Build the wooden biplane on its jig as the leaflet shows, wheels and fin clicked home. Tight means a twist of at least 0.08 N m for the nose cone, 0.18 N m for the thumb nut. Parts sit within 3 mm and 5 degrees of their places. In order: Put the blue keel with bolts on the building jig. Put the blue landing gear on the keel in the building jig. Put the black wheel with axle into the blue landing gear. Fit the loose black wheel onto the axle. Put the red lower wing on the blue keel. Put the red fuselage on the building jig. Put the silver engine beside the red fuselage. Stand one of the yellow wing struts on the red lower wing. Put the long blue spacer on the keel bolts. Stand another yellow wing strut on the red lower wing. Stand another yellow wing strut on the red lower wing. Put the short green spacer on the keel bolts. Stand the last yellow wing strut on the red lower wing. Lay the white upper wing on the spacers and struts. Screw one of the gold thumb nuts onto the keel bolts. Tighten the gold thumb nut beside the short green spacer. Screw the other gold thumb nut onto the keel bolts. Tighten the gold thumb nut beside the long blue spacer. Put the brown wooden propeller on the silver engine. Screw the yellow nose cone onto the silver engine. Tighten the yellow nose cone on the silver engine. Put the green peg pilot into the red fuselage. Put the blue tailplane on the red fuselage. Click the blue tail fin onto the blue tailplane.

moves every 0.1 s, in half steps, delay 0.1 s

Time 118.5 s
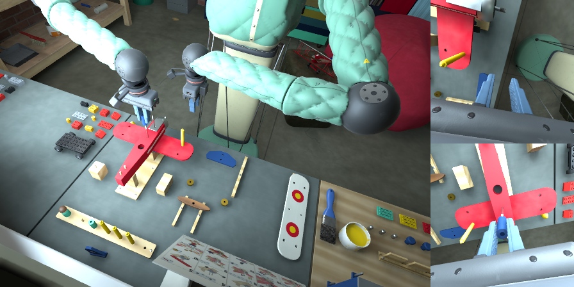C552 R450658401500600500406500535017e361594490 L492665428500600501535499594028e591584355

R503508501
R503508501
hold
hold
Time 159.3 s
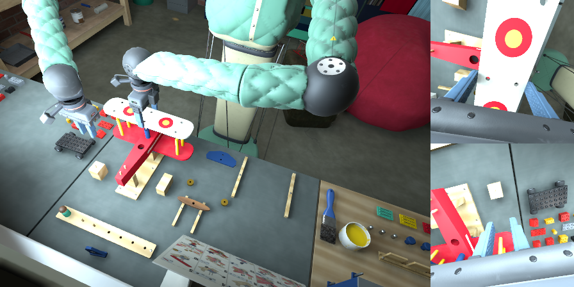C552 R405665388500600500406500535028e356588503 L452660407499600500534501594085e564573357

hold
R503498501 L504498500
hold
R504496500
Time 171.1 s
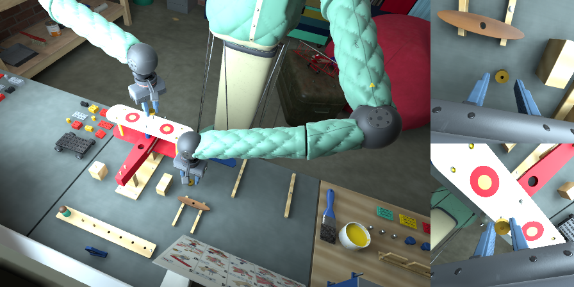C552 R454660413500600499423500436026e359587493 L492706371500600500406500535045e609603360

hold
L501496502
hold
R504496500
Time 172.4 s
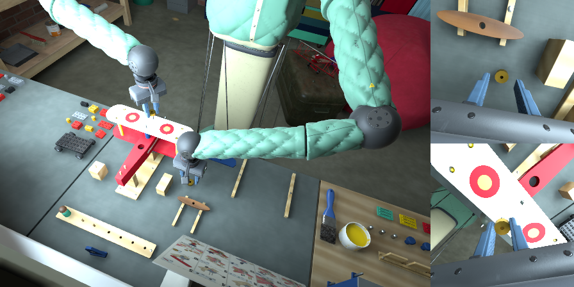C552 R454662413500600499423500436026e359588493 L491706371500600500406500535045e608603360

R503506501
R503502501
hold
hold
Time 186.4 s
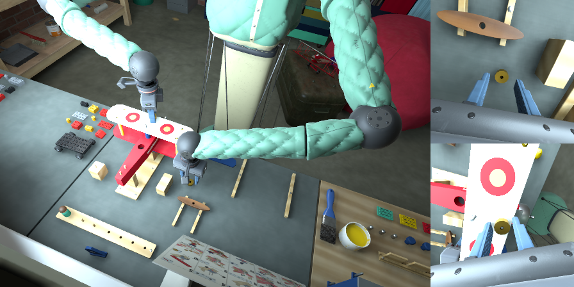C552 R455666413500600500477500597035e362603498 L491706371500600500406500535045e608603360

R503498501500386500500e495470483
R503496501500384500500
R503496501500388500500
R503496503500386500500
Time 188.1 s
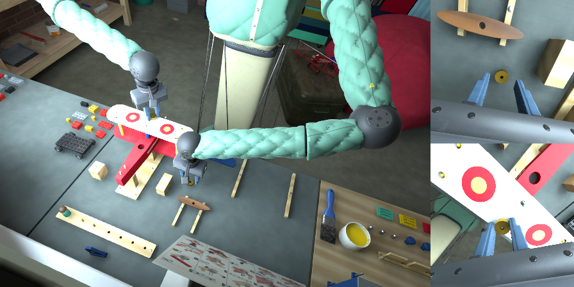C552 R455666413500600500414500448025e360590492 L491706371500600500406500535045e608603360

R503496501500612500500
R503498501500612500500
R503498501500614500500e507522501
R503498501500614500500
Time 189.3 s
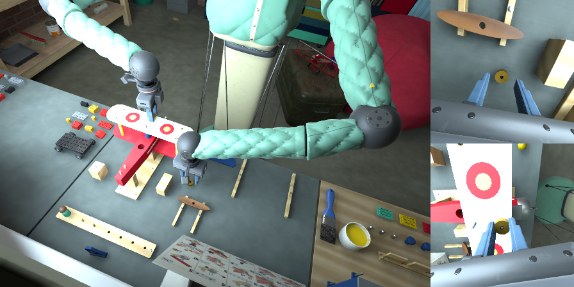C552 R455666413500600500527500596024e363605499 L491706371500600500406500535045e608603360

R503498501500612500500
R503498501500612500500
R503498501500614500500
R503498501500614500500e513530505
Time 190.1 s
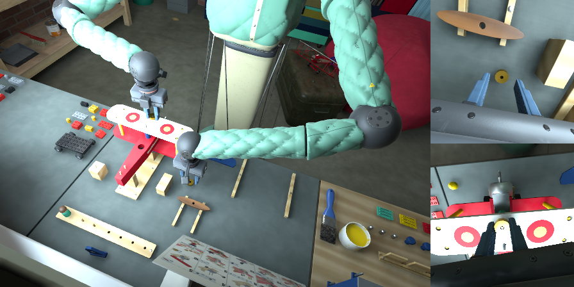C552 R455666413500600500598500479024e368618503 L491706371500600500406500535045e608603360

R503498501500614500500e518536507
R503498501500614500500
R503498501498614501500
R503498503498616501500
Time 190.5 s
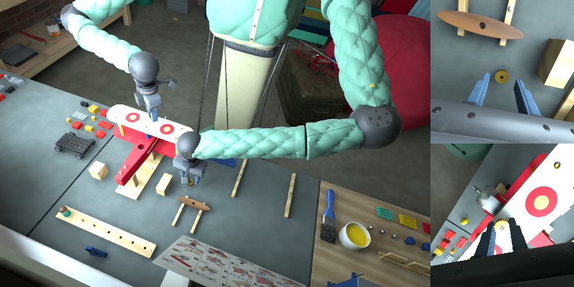C552 R455666413500600500543500410024e371625506 L491706371500600500406500535045e608603360

R503498501498612501500e527544508
R504498500500604500500
R503498501500568500500
hold
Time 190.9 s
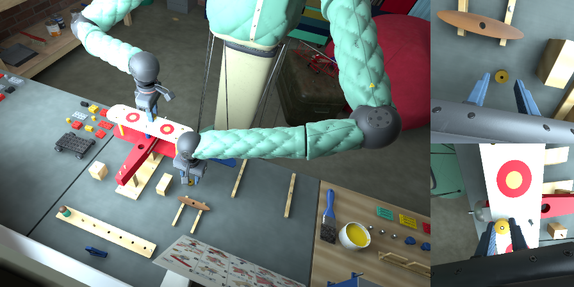C552 R455666413500600501470501405024e377634508 L491706371500600500406500535045e608603360

hold
hold
R503498501498490501511
R503498501498474501500
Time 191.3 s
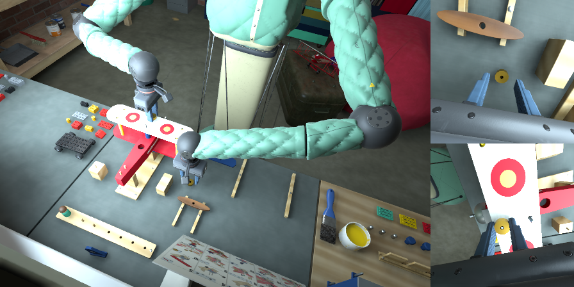C552 R455666413500600500465500406024e378636509 L491706371500600500406500535045e608603360

R503498501500440500500
R503496501500408500500e476460480
R503496501500390500500
R503496501500388500500
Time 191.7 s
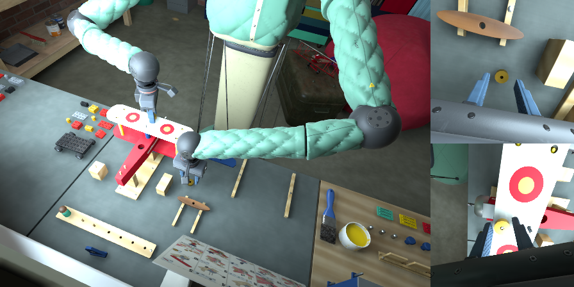C552 R455666413500600500512500401035e375631507 L491706371500600500406500535045e608603360

R503496503500384500500
R501496502500384500500
R503496501500386500500
R503496501500388500500e484462479
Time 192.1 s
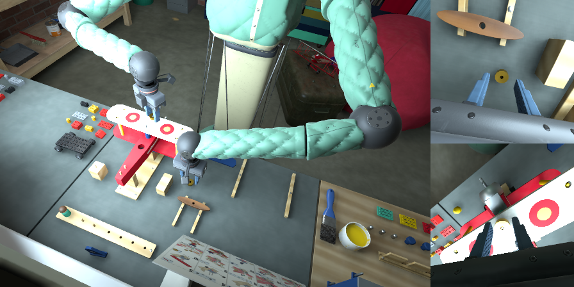C552 R455666413500600500581500441035e370623505 L491706371500600500406500535045e608603360

R503496501500386500500
R503496501500386500500
R503496501500384500500
R503496501500386500500
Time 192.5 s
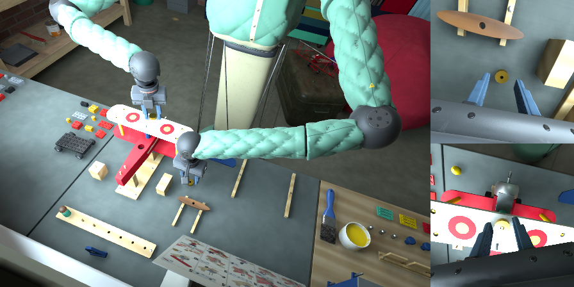C552 R455666413500600500598500518035e366615502 L491706371500600500406500535045e608603360

R503498501500388500500
R503498501500386500500e491466480
R503496501500386500500
R503496501500388500500
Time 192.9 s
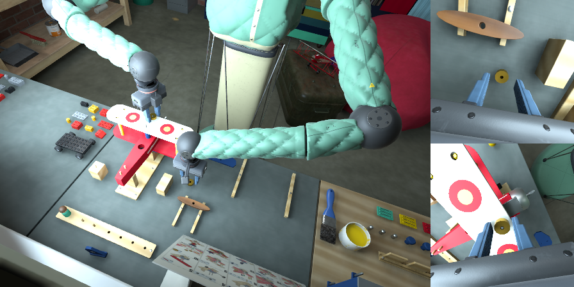C552 R455666412500600500555500583035e364609500 L491706371500600500406500535045e608603360

R503496503500386500500
R503496501500384500500
R503496501500384500500
R503496501500386500500
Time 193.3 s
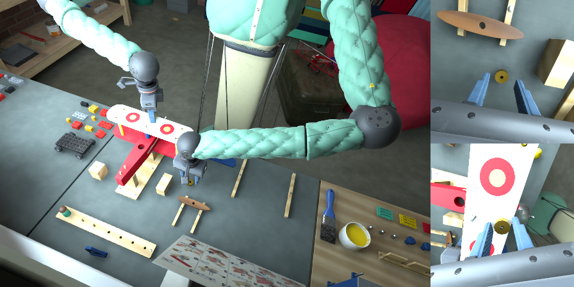C552 R455666413500600500477500597035e362603498 L491706371500600500406500535045e608603360

R503496501498386501500e495472483
R503498503498386501500
R503496501500386500500
R501496502501386502500
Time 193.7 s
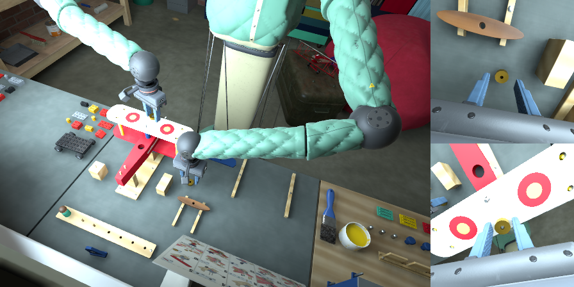C552 R455666413500600500414500550035e361597495 L491706371500600500406500535045e608603360

R501496502500388500500
R503496501500386500500
R503496501500384500500e498472481
R503498501500392500500
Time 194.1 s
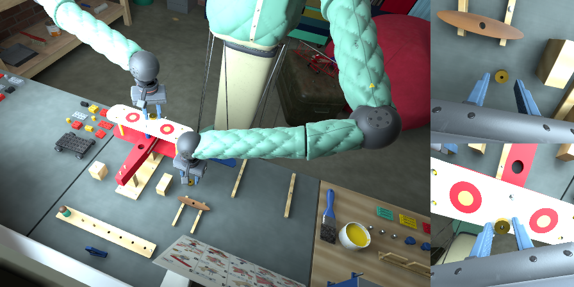C552 R455666413500600500404500473035e360593493 L491706371500600500406500535045e608603360

R503496501500430500500
R503498503500472500500
R503496501500496500500
hold
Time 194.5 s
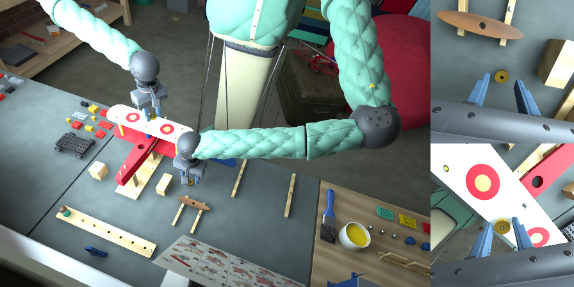C552 R455666413500600500423500436035e359589492 L492706371500600500406500535045e608603360

hold
R503498503500514500465
R503498503500532500500
R503498501500566500500
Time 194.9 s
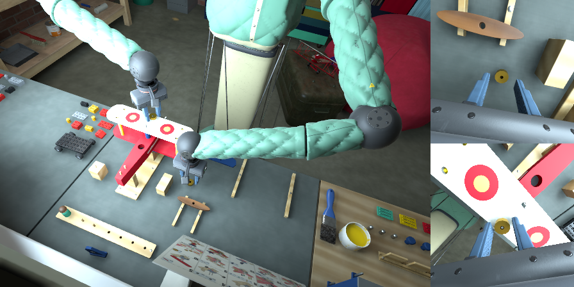C552 R455666413500600500419500441027e359589492 L491706371500600500406500535045e608603360

R503498501500594500500
R503498501500608500500
R503498501500614500500
R503498501500614500500e507522501
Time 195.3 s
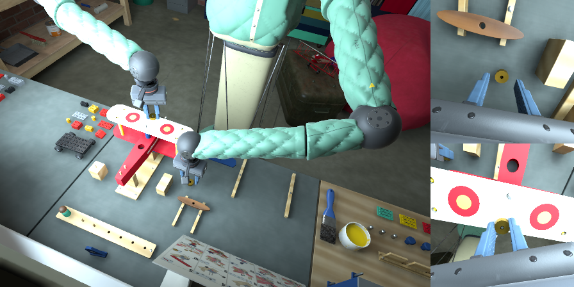C552 R455666413500600500400500502024e360593494 L491706371500600500406500535045e608603360

R503498501500616500500
R503498501500614500500
R503498501500614500500
R503498501500612500500
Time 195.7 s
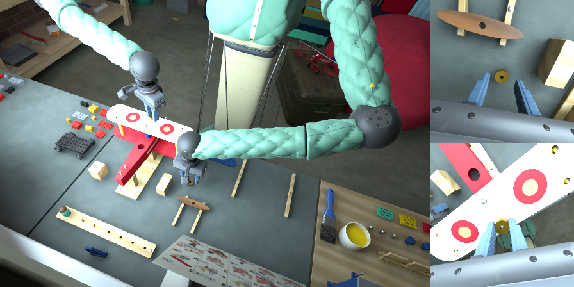C552 R455666413500600500434500575024e361598496 L492706371500600500406500535045e608603360

R503498501500612500500
R503498501500612500500
R503498501500612500500e510526502
R503498501500614500500
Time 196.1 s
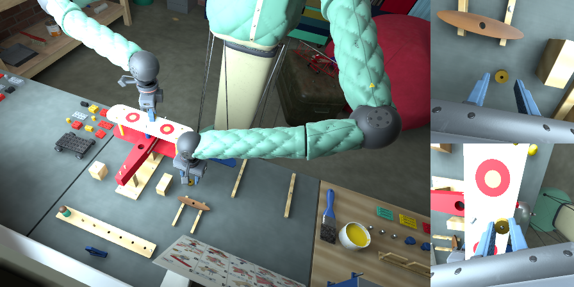C552 R455666413500600500497500600024e362604498 L491706371500600500406500535045e608603360

R503498501500614500500
R503498501500614500500
R503498501500612500500
R503498501500614500500e512530503
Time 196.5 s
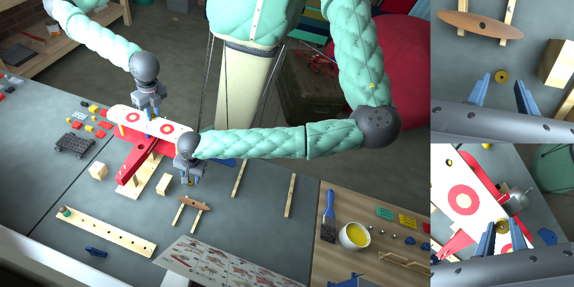C552 R455666413500600500577500564024e364609500 L491706371500600500406500535045e608603360

R503498501500614500500
R503498501500612500500
R503498501500612500500
R503498501500616500500
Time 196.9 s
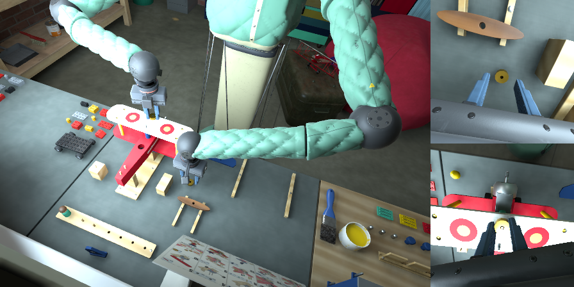C552 R455666413500600500599500489024e367616502 L491706371500600500406500535045e608603360

R503498501500614500500e518534507
R503498501500614500500
R503498501500612500500
R503498501498614501500
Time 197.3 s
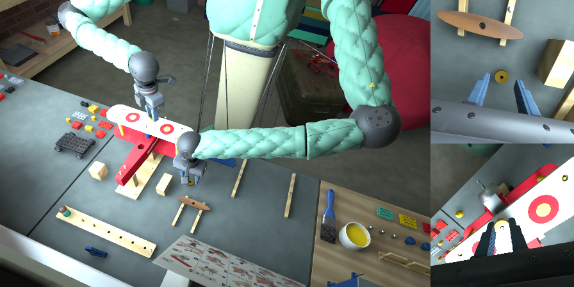C552 R455666413500600500561500420024e370623505 L491706371500600500406500535045e608603360

R503498501498614501500
R503498501500612500500e527542506
R503498501500606500500
R503498501500568500500
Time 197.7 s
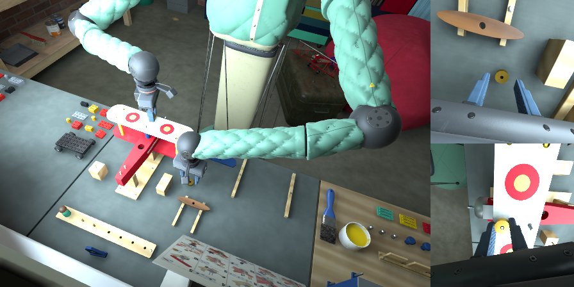C552 R455666413500600500494500400024e375632508 L492706371500600500406500535045e608603360

hold
hold
hold
R503498501500490500511
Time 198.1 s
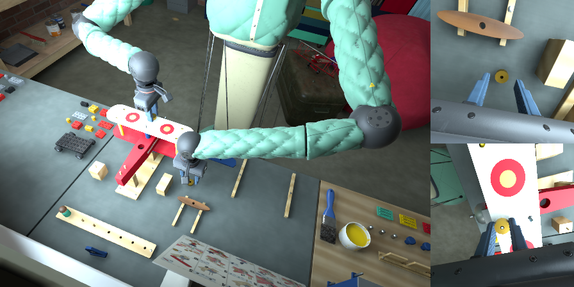C552 R455666413500600500465500406024e377635509 L491706371500600500406500535045e608603360

R503498501500476500500
R503498501500442500500
R503498501500412500500
R503496501498394501500e474456481
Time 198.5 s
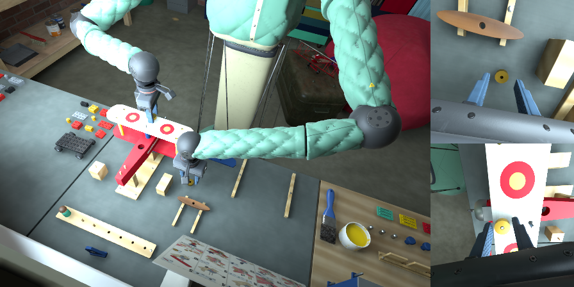C552 R455666413500600500491500400035e376633508 L491706371500600500406500535045e608603360

R503496503500390500500
R503496501500390500500
R503496501500390500500
R503496501500390500500
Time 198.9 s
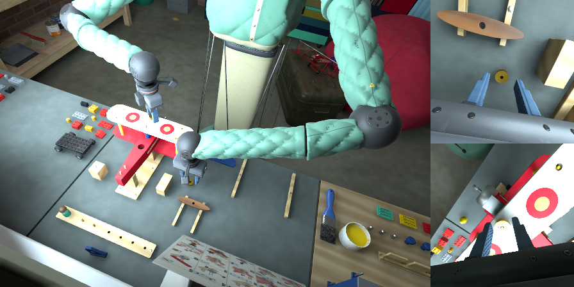C552 R455666413500600500556500417035e371625505 L491706371500600500406500535045e608603360

R503496501500392500500e485464480
R503498501500392500500
R503496501500392500500
R503496501500390500500
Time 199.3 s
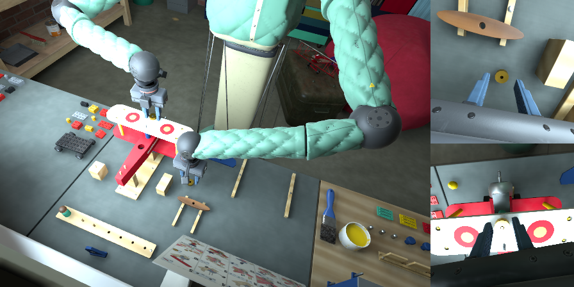C552 R455666413500600500599500489035e367617503 L491706371500600500406500535045e608603360

R503496501500390500500
R503496503500392500500
R503496501501390502500e490468478
R503498501501392502500
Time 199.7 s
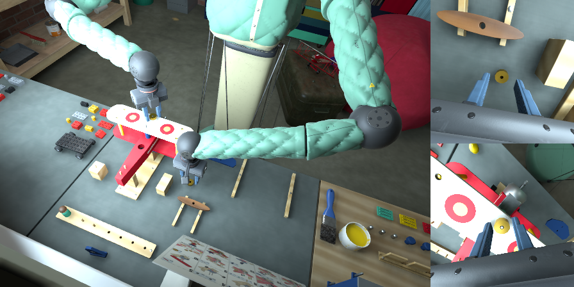C552 R455666413500600500578500562035e365611501 L491706371500600500406500535045e608603360

R503496501500392500500
R503496503500392500500
R503496501500392500500
R503498501500390500500
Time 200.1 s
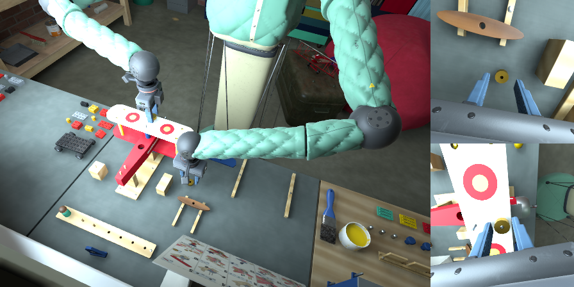C552 R455666413500600500513500599035e363605499 L491706371500600500406500535045e608603360

R503496501500392500500
R503496501500392500500e495472483
R503496501500392500500
R501498502500390500500
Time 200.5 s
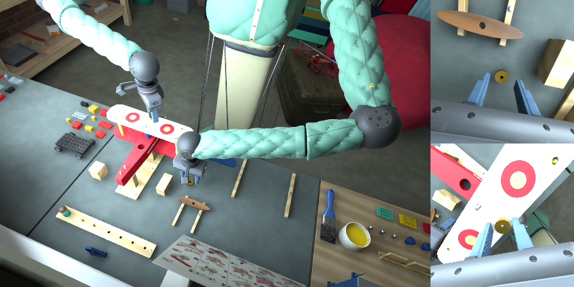C552 R455666413500600500440500580035e361600496 L491706371500600500406500535045e608603360

R503498503500392500500
R503496501500390500500
R503496501500390500500
R503496501498392501500e497474484
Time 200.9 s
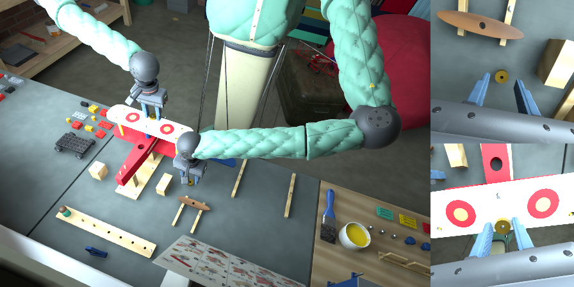C552 R455666413500600500401500516035e360595494 L491706371500600500406500535045e608603360

R503496501498398501500
R501496502500432500500
hold
hold
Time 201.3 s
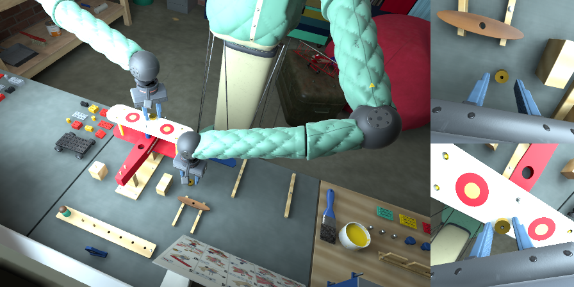C552 R455666413500600500408500460035e360590493 L491706371500600500406500535045e608603360

hold
R503498501500514500465 L503514503
R504498500501532502500 L503530503
R504498500501566502500 L503534503
